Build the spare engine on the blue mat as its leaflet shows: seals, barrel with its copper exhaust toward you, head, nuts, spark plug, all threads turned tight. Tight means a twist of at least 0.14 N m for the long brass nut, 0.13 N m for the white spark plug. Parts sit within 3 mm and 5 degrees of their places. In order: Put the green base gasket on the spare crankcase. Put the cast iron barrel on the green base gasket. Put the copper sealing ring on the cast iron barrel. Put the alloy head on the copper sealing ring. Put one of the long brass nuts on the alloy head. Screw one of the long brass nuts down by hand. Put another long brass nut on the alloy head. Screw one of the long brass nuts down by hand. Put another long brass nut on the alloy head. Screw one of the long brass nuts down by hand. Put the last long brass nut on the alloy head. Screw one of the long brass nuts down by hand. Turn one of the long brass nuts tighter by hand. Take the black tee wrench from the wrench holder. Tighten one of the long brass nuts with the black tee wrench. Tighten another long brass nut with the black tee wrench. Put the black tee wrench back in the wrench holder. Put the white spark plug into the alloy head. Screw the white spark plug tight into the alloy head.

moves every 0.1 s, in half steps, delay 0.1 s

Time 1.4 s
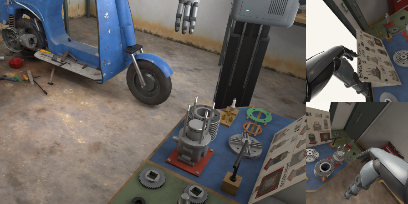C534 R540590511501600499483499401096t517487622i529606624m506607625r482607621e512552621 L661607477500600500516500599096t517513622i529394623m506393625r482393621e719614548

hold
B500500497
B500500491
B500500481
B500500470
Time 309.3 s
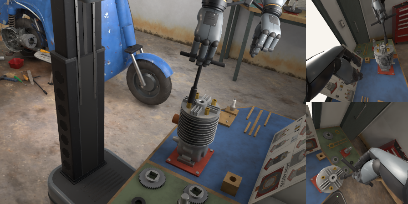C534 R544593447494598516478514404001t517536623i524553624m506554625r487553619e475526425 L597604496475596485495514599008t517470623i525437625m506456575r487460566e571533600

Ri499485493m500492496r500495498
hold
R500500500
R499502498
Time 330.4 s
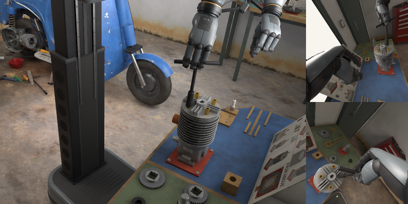C534 R541597448494599514470512405000t513535623i524548622m506555624r486563621e478515429 L598604496474596485495514599008t517470623i525437625m506456575r487460566e571533600

R497498500501512502500t509527489i500498499m500492497r501487494
R496498498501510502500
R497498500500500500500
hold
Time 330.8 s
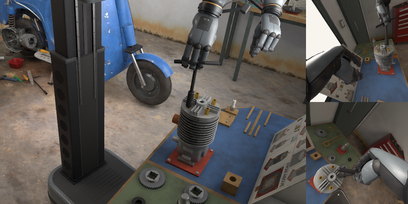C534 R541597448495599514468512406000t513535623i524548622m506555624r486564621e478516429 L598604496474596485495514599008t517470623i525437625m506456575r487460566e571533600

hold
R499498498
Rt510527489i500498499m500492496
hold
R499498498500498500500
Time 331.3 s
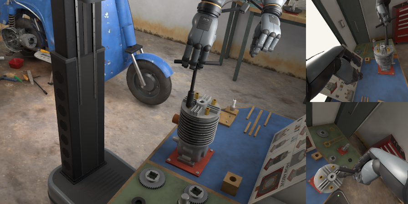C534 R541597448495599514469512406000t514535623i524548622m506555624r486564621e478515429 L597604496474596485495514599008t517470623i525437625m506456575r487460566e571533600

R500498500500490500500
R500496500500486503500
R499496498500486503500
R499496498500486500500
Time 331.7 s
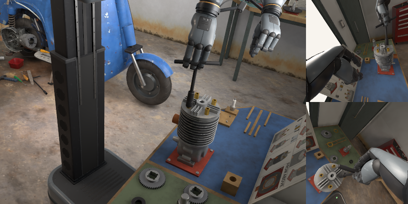C534 R541597449493599513479512403000t516536623i524549623m506554624r486562621e477515429 L597604496474596485495514599008t517470623i525437625m506456575r487460566e571533600

R499496498500484500500
R499496498500484500500
R499496498501484502500
R500496500500482503500
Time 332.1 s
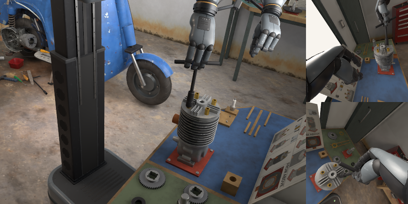C534 R541597449492599513492512401000t518537623i524551623m506554624r486560620e475514428 L597604496474596485495514599008t517470623i525437625m506456575r487460566e571533600

R500496500498482501500t505524490i500495498m500491496r501489494
R499496498500484500500
R499496498501484502500t504524490i500493498m500490496r500491495
R500496500501482502500
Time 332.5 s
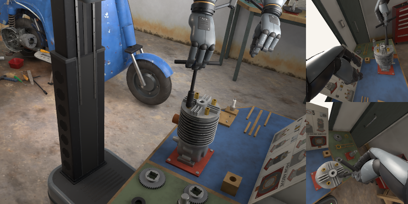C534 R541597449490599511506512401000t519537623i524551623m506554624r486557618e474513427 L597604496474596485495514599008t517470623i525437625m506456575r487460566e571533600

R500496500500482500500i500492497m500491495r500494497
R500498500500482500500
R500498500500482500500
R498496501500484500500t502524489i499490496
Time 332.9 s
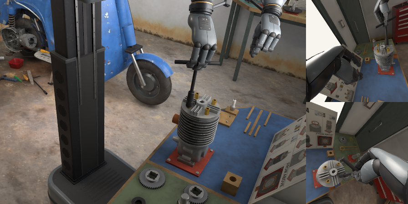C534 R541597449488599510520512403000t520538623i524552624m506553624r487555617e472512426 L597604496474596485495514599008t517470623i525437625m506456575r487460566e571533600

R498496501500482500500
R500498500500482500500t501525489i499488495m500490495r500497499
R498498501500482500500
R498498501500488500500
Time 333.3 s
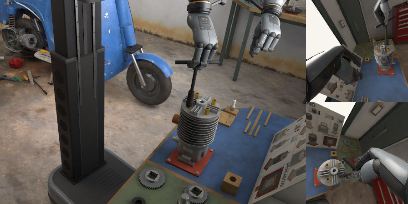C534 R541597449487599509533513406000t519538623i524553624m506553624r487555617e470511425 L597604496474596485495514599008t517470623i525437625m506456575r487460566e571533600

hold
hold
R500494500t500524489
R500490500
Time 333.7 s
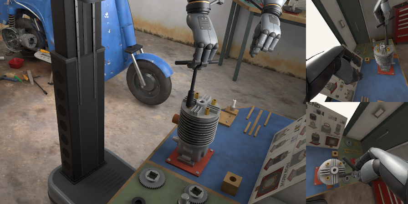C534 R541597449487599509535513407000t519538623i524553624m506553624r487555617e469511425 L597604496474596485495514599008t517470623i525437625m506456575r487460566e571533600

R500482500
R498478501
R498478501t500525489r500498500
R501482502497500500500
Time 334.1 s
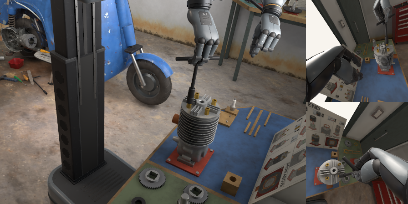C534 R541593449487599508535513407000t519538623i524552624m506553624r487555617e468509425 L597604496475596485495514599008t517470623i525437625m506456575r487460566e571533600

R514486509496500501500
R527490520492500503500
R540494527490500503500
R547496532488502504500t499524489m500489494r500497499
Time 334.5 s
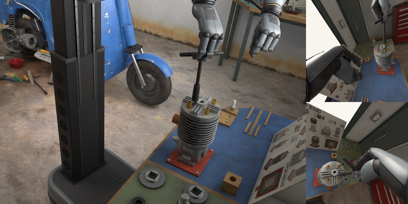C534 R546591452485599503534508406000t519538623i524552624m506553624r487555618e475509429 L597604495475596485495514599008t517470623i525437625m506456575r487460566e571533600

R549498536485502504500
R550502537485502504500
R548508534485502504500
R544512532485502504500
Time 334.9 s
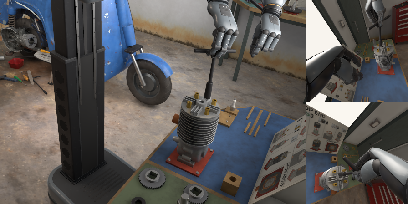C534 R557592460482598493532499405000t518538623i524552624m506553624r487555618e489511441 L598604496475596485495514599008t517470623i525437625m506456575r487460566e571533600

R538512527488502501500
R532510523491502502500
R517506512
R502502503497500500500
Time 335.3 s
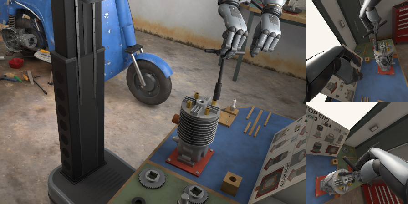C534 R564594464480597486531493405000t518538623i524552624m506553624r487555618e496515450 L598604496474596485495514599008t517470623i525437625m506456575r487460566e571533600

R497498500
Rt498524489i499487495
hold
hold
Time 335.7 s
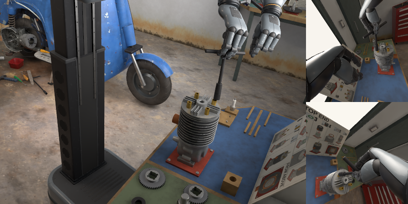C534 R564594464480597486531492405000t518538623i524552624m506553624r487555618e496515451 L597604495475596485495514599008t517470623i525437625m506456575r487460566e571533600

R500498500501498502500
R499500498504498505500
R499500498502500506500
R499502498
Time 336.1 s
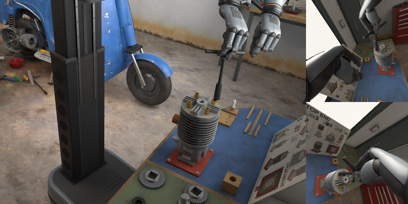C534 R564594464478597487532495405000t518538623i524552624m506553624r487555618e496515450 L597604496474596485495514599008t517470623i525437625m506456575r487460566e571533600

R499502498t498525489m500488493r500498499
R499500496
R498500494
R497500492
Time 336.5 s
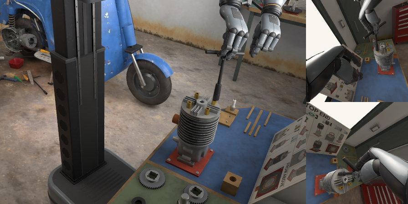C534 R564594463477596487532495405000t517538623i524551624m506553624r487556619e496516450 L597604496475596485495514599008t517470623i525437625m506456575r487460566e571533600

R497500492502500499500
R497500492503500498500
R498500491504500499500
R498500487507500500500
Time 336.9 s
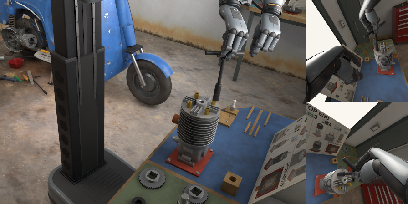C534 R563594462478597489532496405000t517537623i524551624m506553624r487556619e495515448 L597604496475596485495514599008t517470623i525437625m506456575r487460566e571533600

R498500487509500498500
R495500486508500497500
R495500486508500497500
R501500502498500501500
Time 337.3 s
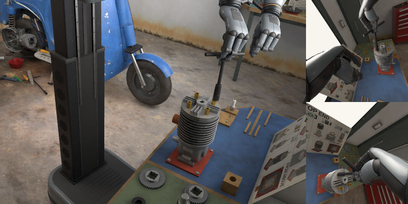C534 R563594459480598495532502405000t517537623i524551624m506553624r487557619e492515444 L597604496475596485495514599008t517470623i525437625m506456575r487460566e571533600

hold
hold
R500500500i499489495r500497500
hold
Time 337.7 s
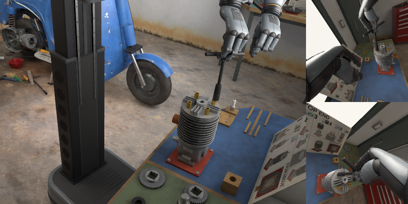C534 R563594460478597493532500405000t517538623i524551624m506554624r487557619e493515445 L598604496474596485495514599008t517470623i525437625m506456575r487460566e571533600

hold
R499498498502500499500r500496499
R501496502500502500500
R504496509494508502500
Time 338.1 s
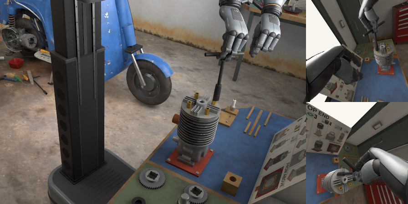C534 R563594460478597494531501405000t517538623i524551624m506554624r487557620e493515445 L597604495475596485495514599008t517470623i525437625m506456575r487460566e571533600

R506500518488512504500
R506504525485510506500
R505504526484504505500
R502502516490500503500
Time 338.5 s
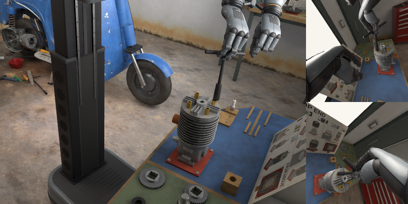C534 R564594464474596485525492403000t517538623i524551624m506554624r487557620e499517454 L598604496474596485495514599008t517470623i525437625m506456575r487460566e571533600

hold
Rr500495498
R499500498
hold
